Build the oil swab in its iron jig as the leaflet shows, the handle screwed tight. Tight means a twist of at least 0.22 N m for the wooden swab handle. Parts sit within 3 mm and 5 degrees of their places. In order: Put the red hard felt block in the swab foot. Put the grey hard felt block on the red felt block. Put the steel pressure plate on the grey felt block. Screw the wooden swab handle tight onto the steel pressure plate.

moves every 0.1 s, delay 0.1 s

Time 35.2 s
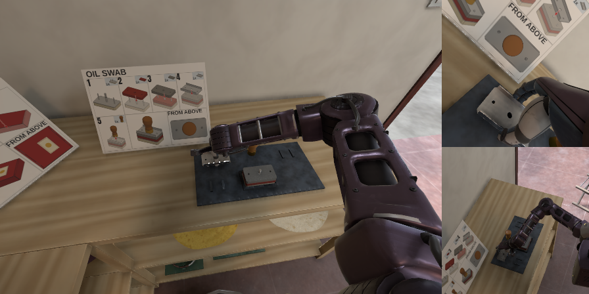C546 R497626360500600500485500599051t513507605i520571606m505571605r492534550l483533545e562556320

R538480479
R540484478r500501498l500501499
R540486478
R541489477
R542493477
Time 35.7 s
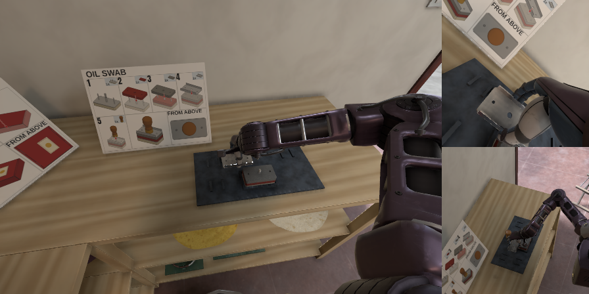C546 R516616350500600500485500599051t513507605i520571606m505571605r492535548l482534544e582551310

R536499480i499492499r499501499l500501499
R524504486
R512505492
R504503497
hold
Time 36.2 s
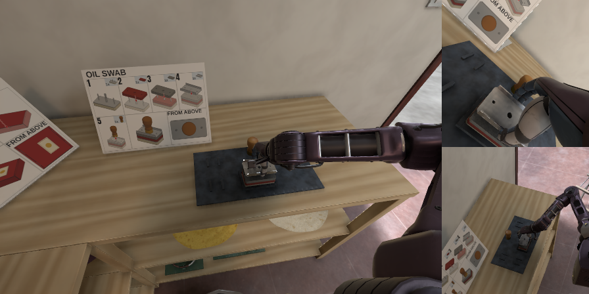C546 R531616342500600500485500599051t513507605i520571605m505571605r491536547l482535543e596553297

hold
hold
R500500499
R500502499499500499500
R499504499
R499505499
